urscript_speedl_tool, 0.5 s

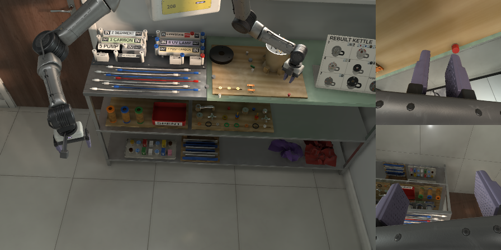R -400 1091 708, 0 100 0, -97 0 -26, 94. L 589 1349 1328, -4 100 -5, 78 1 -63, 25. Base. Camera 1456, 2 80 59, 100 -2 0

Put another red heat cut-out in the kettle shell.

speedl(in_tool([0.000, 0.000, 0.000, 0.00, 0.00, 0.00]), a=5) # right
rq_move(0) # right
speedl(in_tool([-0.038, 0.069, 0.087, -0.02, 0.11, 0.00]), a=5) # left
rq_move(188) # left
set_base([0.000, 0.000, 0.000])
